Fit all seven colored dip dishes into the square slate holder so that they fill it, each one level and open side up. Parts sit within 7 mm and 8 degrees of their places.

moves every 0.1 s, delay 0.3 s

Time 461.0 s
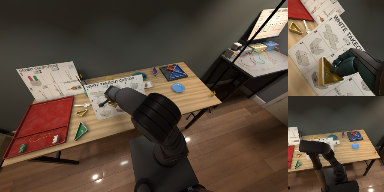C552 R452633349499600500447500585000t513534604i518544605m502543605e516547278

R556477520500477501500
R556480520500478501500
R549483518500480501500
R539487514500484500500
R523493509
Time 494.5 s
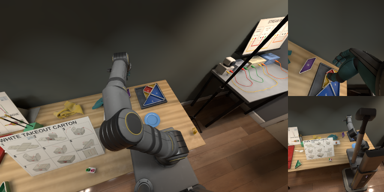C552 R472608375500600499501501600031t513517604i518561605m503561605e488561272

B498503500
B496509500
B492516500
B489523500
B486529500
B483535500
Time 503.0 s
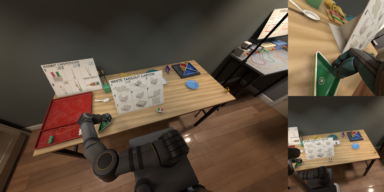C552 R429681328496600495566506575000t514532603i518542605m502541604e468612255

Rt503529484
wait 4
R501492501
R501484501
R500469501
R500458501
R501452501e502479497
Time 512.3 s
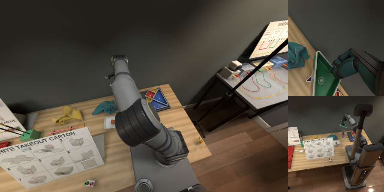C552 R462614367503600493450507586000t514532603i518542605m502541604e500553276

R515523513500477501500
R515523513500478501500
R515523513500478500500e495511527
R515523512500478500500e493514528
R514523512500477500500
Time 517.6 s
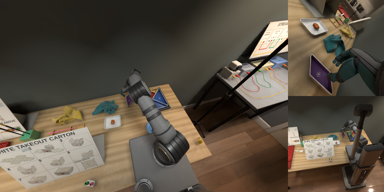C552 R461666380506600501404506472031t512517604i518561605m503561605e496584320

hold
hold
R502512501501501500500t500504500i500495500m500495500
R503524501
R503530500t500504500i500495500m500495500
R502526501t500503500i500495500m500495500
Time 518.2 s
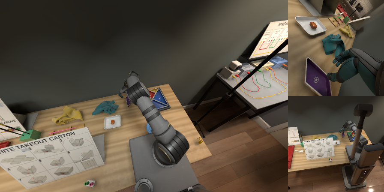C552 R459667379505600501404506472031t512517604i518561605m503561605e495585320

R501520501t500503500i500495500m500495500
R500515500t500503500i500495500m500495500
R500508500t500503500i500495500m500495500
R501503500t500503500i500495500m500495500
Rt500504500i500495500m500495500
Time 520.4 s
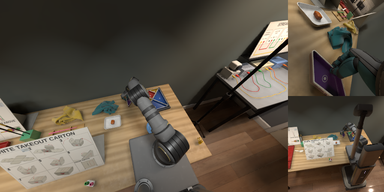C552 R459681379505600502404506473000t513531604i518541605m504542605e495592323

hold
hold
hold
hold
Rt504530484
hold
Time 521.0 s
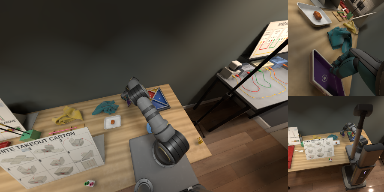C552 R459681379505600502404506473000t513532604i518541605m504542605e495592323

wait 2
R501492500
R501483500e498491494
R501469499e498483491
R501459499
R501452500
R500454500
R501469500
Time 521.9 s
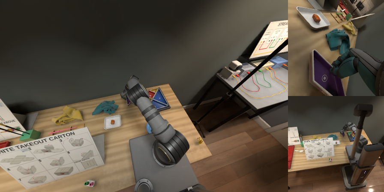C552 R459673379505600502404506473000t513532604i518541605m504542605e495586320

R501485500
hold
hold
hold
R501500500
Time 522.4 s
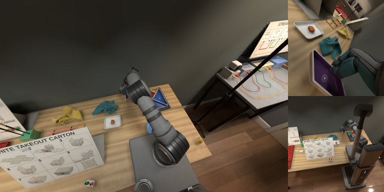C552 R459658379505600502404506473000t513532604i518541605m504542605e496580317

hold
R501501500
hold
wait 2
R513498496
R526497491500500501500
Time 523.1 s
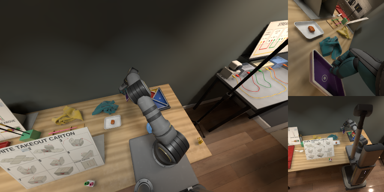C552 R459659379505600502404506473000t513532604i518541605m504542605e496580318

R540497485499499501500e510480493
R548498482499499502500e512480493
R552499480499498502500
R553501480
R551507481498498501500
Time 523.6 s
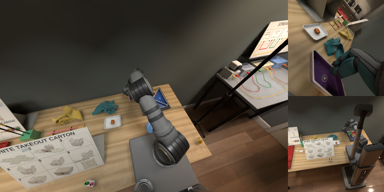C552 R472658374504600502404504473000t513532604i518541605m504542605e499573315

R547514483
R533523488
R519526493
R507520498
hold
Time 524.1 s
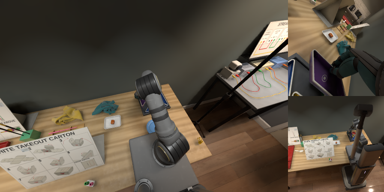C552 R494663366501600500404501471000t513532604i518541605m504542605e506569316

R501501500
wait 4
R500499500
hold
hold
R499505500500500501500e496505502
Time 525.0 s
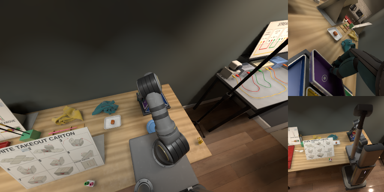C552 R496668366502600500404502471000t513532604i518541605m504542605e507571318

R499512499
R499518499
R500519499
R500516500
R501512500
R501508500
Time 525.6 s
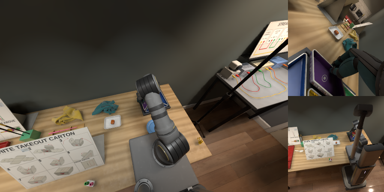C552 R495674365501600500404501470000t513532604i518541605m504542605e505574320

R500505500
hold
hold
R501500500
hold
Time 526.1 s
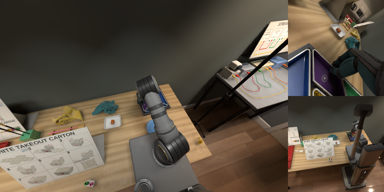C552 R495678365501600500404501471000t513532604i518541605m504542605e505577322

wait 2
R500500500500499500500t504523489i498485492m500492495
R500501500t501508497i499495498m500497498
Rt500499500i500501500m500501500
R501500501t500499500m501502500
R501499500t500499499i500502500m500502500
R500497500t500499499i500503500m500503500
R500489500t500496500i500508500m500507500
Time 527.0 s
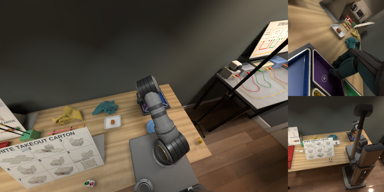C552 R495678365501600500405501470001t513529604i518542605m504543605e505577322

R500478500t500489501i500516500m500513501
R501466499t500487501i500516500m500514500
R501458497t500492500m500511500e502476481
R503451492t500498500e504471476
R504448487e507469471
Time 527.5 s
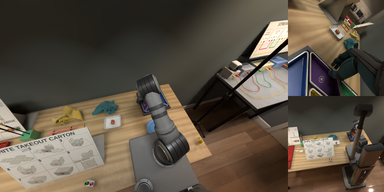C552 R495671365501600500405501470023t513520604i518556605m504555605e506572319

R506453481
R507463479
R505478484
R502491493499500500500
hold
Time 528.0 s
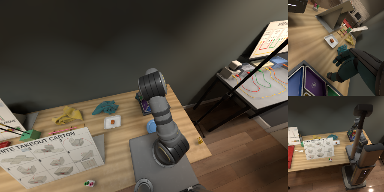C552 R497649358501600501405501470031t513518604i518561605m504561605e510558306

hold
hold
hold
hold
hold
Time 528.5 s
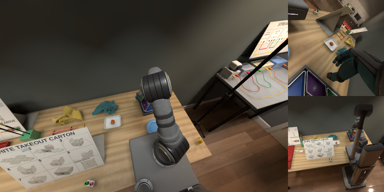C552 R497647357501600500405501470031t513518604i518561605m504561605e511557303

hold
hold
hold
hold
hold
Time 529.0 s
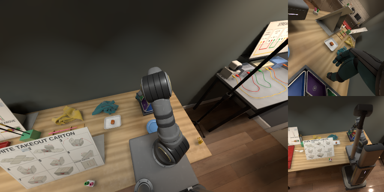C552 R497647357501600500405501470031t513518604i518561605m504561605e511557304

hold
hold
hold
hold
hold
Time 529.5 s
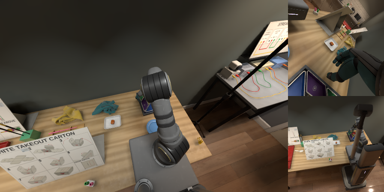C552 R497647357501600500405501470031t513518604i518561605m504561605e511557304

done
